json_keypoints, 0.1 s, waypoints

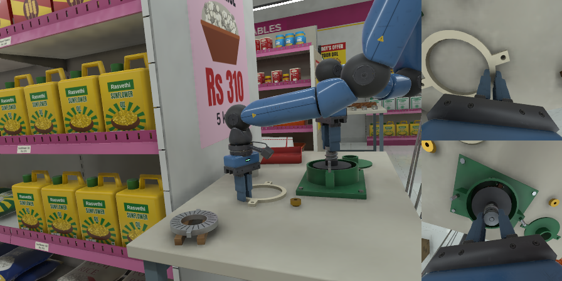R 304 -3 960, 0 0 -100, 54 -84 0, 31. L 527 186 854, 0 0 -100, 48 87 0, 12. Base. Camera 246 954 1140, 43 -89 -14, -90 -42 -9
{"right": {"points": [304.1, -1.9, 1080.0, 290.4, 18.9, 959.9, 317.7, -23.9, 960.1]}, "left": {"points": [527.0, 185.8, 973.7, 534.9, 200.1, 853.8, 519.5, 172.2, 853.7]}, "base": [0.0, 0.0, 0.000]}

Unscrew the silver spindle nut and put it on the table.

{"right": {"points": [304.7, -1.4, 1079.1, 287.2, 25.6, 959.0, 322.0, -29.6, 959.2]}, "left": {"points": [526.6, 186.5, 972.4, 531.7, 195.0, 852.4, 522.1, 177.4, 852.4]}, "base": [0.6, 0.6, 0.001]}
